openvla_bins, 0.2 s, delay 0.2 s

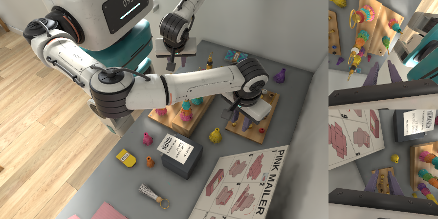R 251 45 689, 22 47 85, -62 -61 50, 33. L 51 -178 806, 10 14 98, -100 2 10, 33. Base. Camera 773, -8 -59 -81

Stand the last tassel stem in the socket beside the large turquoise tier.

148 111 128 139 146 124 66 156 116 109 118 127 129 66 128 128 128
